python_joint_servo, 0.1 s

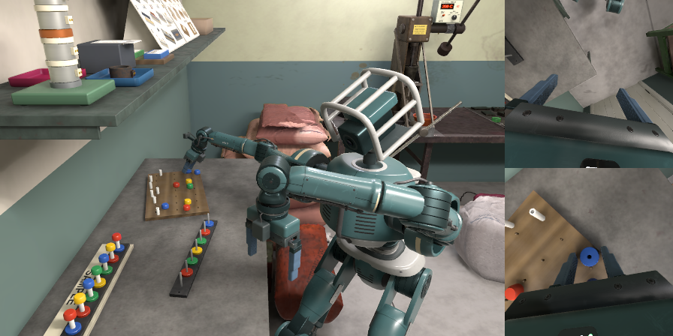R joints 106 117 -88 50 -106 68 -1, 62 -893 33, 19 -46 -87, -92 -39 1, 45. L joints 124 12 -102 67 -58 99 -126, 492 43 232, 0 0 -100, 0 100 0, 110. Torso joints 239. Base. Camera 1004 509 752, -64 -66 -40, -72 70 0
right.servo_j([1.850, 2.049, -1.540, 0.881, -1.849, 1.184, -0.021])
right.gripper.move(0.045)
left.servo_j([2.163, 0.204, -1.778, 1.171, -1.008, 1.729, -2.191])
left.gripper.move(0.110)
torso.move(0.239)
base.move(0.000, 0.000, 0.000)

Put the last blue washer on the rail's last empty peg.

right.servo_j([1.849, 2.049, -1.538, 0.884, -1.850, 1.186, -0.019])
